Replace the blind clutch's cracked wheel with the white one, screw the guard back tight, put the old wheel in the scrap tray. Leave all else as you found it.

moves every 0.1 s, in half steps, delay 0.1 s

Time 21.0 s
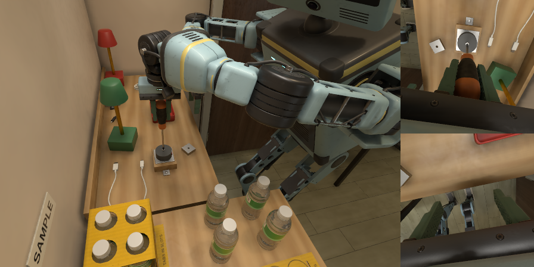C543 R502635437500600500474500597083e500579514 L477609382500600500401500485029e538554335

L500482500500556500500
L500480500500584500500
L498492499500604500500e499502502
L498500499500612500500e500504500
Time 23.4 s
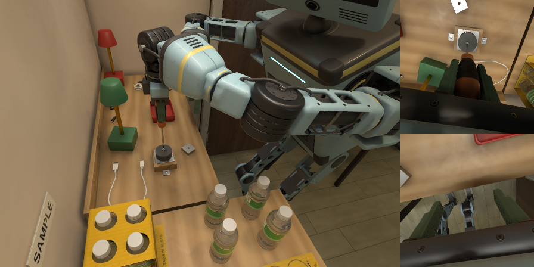C543 R502635437500600500474500597083e500579514 L477607382500600500504500400029e537562334

L500512500
L500514500500492500500
L500512500500472500500e501498498
L500514500500448500500e501496498
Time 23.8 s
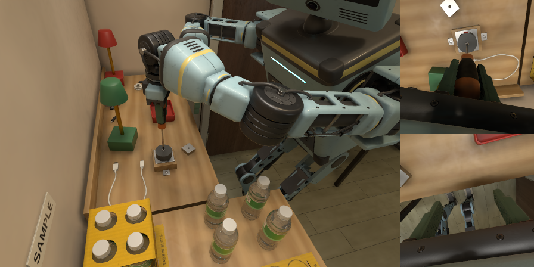C543 R502635437500600500474500597083e500579514 L477609382500600500490500400029e537563333

L499514502499428497500
L499510502499408497500
L499510502501394498500
L500510500501390498500e501500498
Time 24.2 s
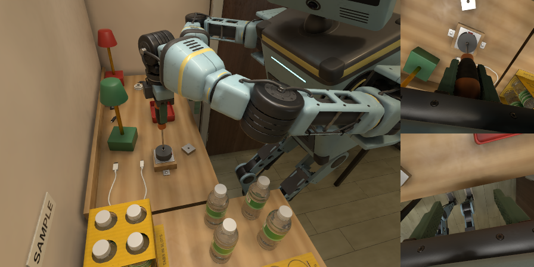C543 R502635437500600500474500597083e500579514 L477609383500600500547500412029e537562334

L498510499501388498500e499494502
L497510501501388498500
L499510502499388497500
L500510500501388498500
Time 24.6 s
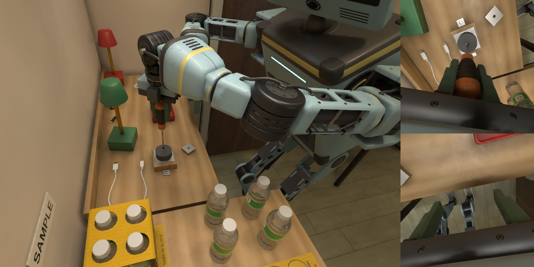C543 R502635437500600500474500597083e500579514 L477609383500600500597500476029e537561334

L498510499501388498500e500498500
L498510499501388498500e499496502
L500510500501386498500e501496498
L500510500501386498500
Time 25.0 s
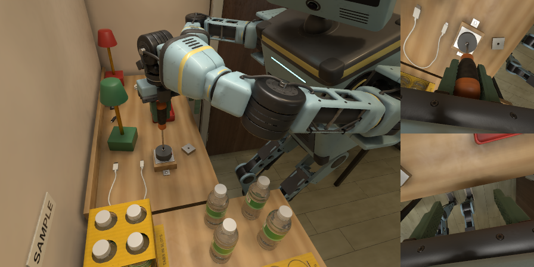C543 R502635437500600500474500597083e500579514 L477609382500600500583500556029e537560334

L498510499501388498500
L498510499501388498500
L500510500501388498500e500496500
L500510500501388498500e504492497
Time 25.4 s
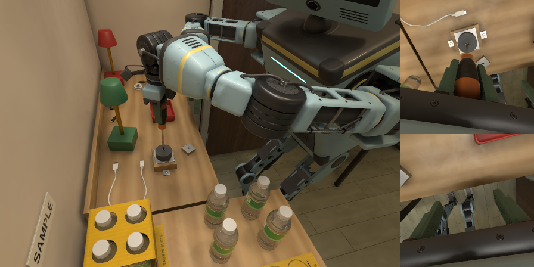C543 R502635437500600500474500597083e500579514 L476609382500600500502500600029e537559334

L500510500501388498500e500496500
L500510500501388498500e501498498
L500510500500388500500e501496498
L502510501500388500500
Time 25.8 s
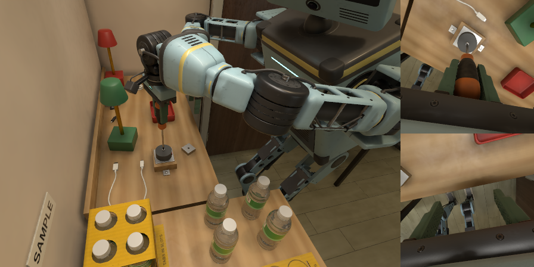C543 R502635437500600500474500597083e500579514 L477609382500600500427500568029e537557334

L502510501501388498500
L500510500501388498500
L500510500501394498500e503492499
L502510501500434500500e500494500
